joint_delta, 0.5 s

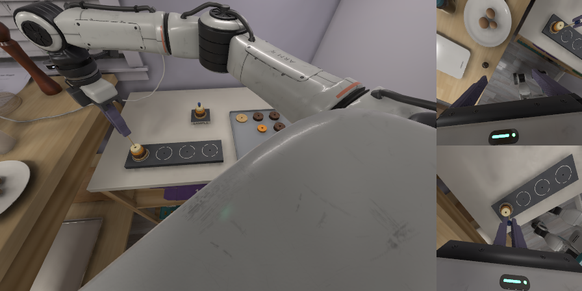R joints 95 9 -89 60 94 -94 129, 558 -46 170, -1 1 -100, -98 -22 1, 12. L joints 132 47 -110 99 119 -98 49, 428 242 317, 0 0 -100, 0 -100 0, 128. Torso joints 335. Base. Head -42 53. Camera 125 -50 516, 45 -40 -80, -67 -74 0

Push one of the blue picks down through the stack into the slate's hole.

R479480495454481519473496 B500500500 E501500
